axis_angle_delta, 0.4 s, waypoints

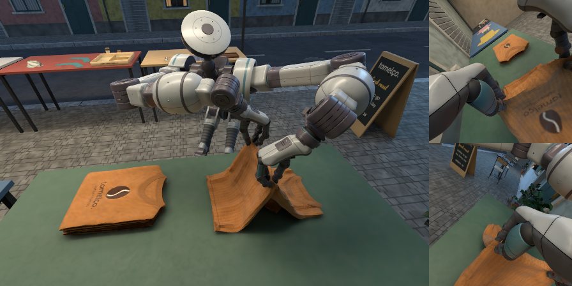R 571 313 212, 0 0 -100, -41 91 0, 3, tips 21 41 153, 30 64 155, 7 64 155. L 758 394 211, 0 1 -100, -42 91 1, 0, tips 21 -41 154, 31 -62 155, 7 -62 154. Base. Camera 1234 371 690, -76 -25 -60, -30 95 -2

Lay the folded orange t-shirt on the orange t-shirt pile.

right position: 0.0 0.1 13.4; rotation: 0.91 -0.42 -0.01 0.5; gripper: 0.0; thumb: 0.4 3.5 -1.4; index: -0.2 -2.4 -1.1; middle: 0.0 -1.2 -0.6
left position: 0.0 -0.2 13.5; thumb: 0.4 -3.8 -1.5; index: -0.3 2.4 -1.1; middle: 0.0 1.1 -0.6
